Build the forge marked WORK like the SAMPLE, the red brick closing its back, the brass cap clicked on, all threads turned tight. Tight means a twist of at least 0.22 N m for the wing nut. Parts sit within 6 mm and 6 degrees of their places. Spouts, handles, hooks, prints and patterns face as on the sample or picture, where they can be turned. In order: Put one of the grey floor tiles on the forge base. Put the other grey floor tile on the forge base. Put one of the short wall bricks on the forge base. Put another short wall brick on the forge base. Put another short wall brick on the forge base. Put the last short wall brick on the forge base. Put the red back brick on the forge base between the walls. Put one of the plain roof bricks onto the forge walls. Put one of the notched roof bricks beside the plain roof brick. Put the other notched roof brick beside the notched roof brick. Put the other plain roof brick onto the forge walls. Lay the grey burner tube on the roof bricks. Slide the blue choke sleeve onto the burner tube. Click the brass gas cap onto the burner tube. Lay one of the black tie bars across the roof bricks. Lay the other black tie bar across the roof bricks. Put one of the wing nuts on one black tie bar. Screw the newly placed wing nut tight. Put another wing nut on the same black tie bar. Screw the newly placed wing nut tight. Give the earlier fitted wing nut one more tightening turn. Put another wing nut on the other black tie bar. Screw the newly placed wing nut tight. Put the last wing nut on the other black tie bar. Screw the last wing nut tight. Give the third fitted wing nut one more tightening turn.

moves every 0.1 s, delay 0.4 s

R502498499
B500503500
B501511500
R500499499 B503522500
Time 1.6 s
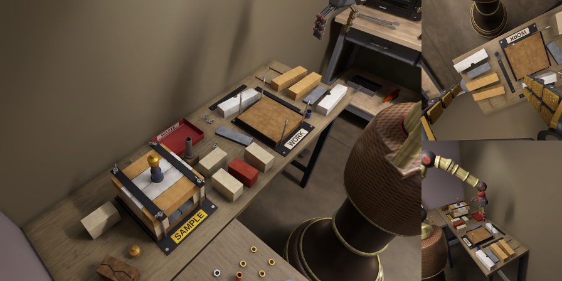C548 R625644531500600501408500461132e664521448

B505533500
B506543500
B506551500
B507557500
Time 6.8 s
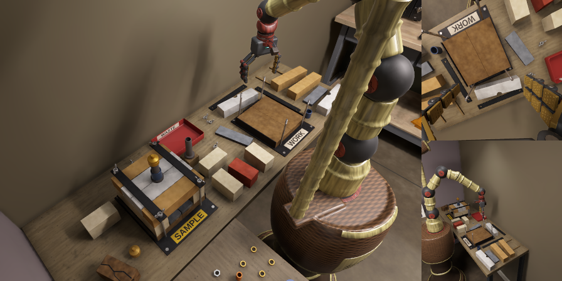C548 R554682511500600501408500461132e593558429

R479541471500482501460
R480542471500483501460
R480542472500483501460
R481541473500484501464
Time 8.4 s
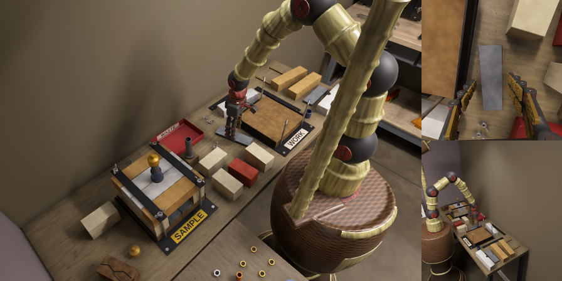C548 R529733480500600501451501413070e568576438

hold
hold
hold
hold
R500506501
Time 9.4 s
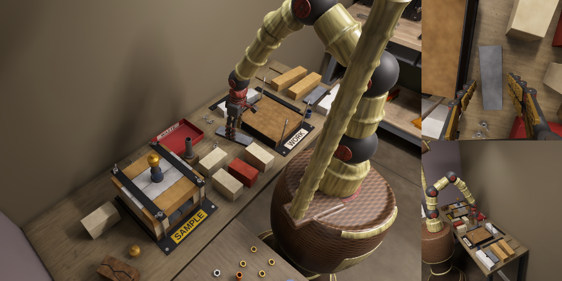C548 R529733480500600501451501413070e568576438

hold
R501498499500500500471
hold
hold
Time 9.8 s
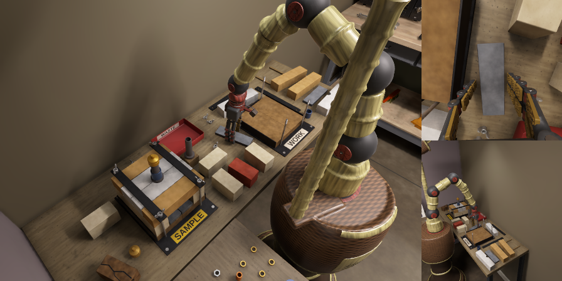C548 R529738481499600501451500413070e566579441

R501498500
hold
hold
hold
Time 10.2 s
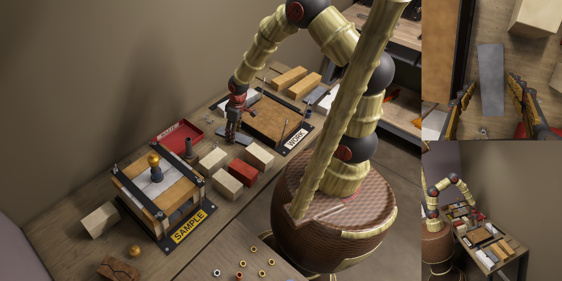C548 R529739481500600501451500413070e566579441

hold
hold
hold
hold
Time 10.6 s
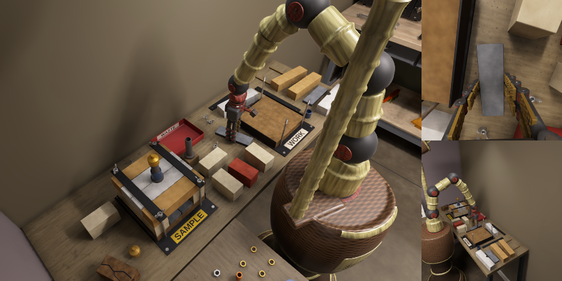C548 R529738481500600501451500413053e566579441

hold
R501485500
R501470500
R501453500
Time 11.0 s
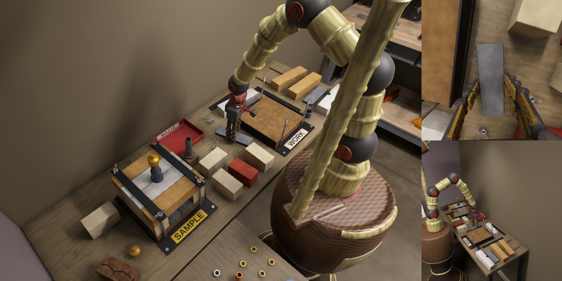C548 R529738481500600501451500413053e566579441

R501444499
R501440500
R501439500
R506440502500501500500
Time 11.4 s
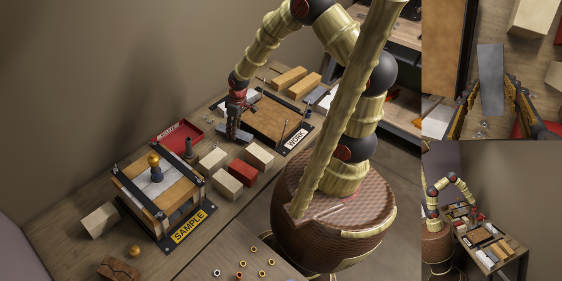C548 R529731481499600501451500413053e568576438

R513442506500502500500
R527453511500504500500
R540466516499505500500
R549484520499506499500
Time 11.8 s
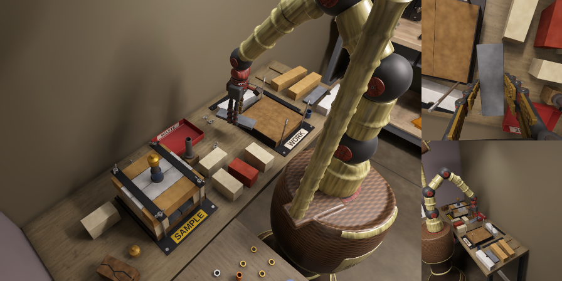C548 R530708481499600501451500413053e578564427

R552499522500507499500
R553512522501507499500
R552518521501507499500
R551522520500507499500
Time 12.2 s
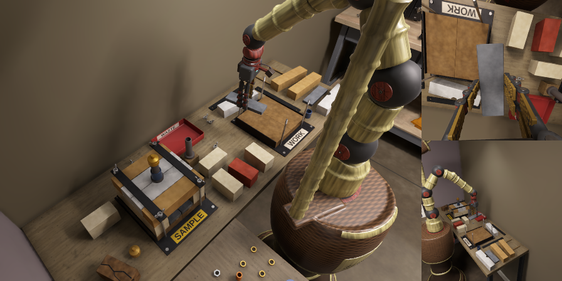C548 R542691486498600500446499416053e590557419

R549525519500507499500
R545530518501506499500
R539534516501505499500
R530535511501504499500
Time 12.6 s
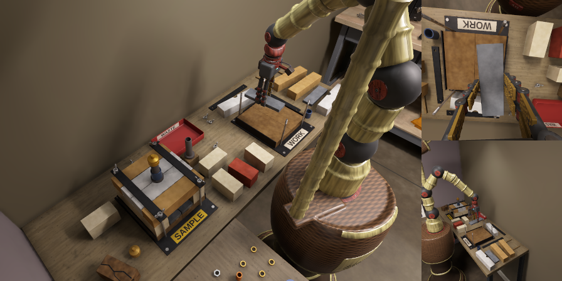C548 R563696495499600500438499421053e595558422

R521534507501503499500
R512529503
R505523501
R502513500
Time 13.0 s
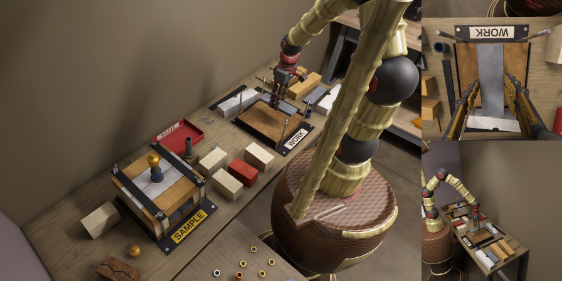C548 R580710502499600500432499427053e598562432

hold
hold
hold
R501506500
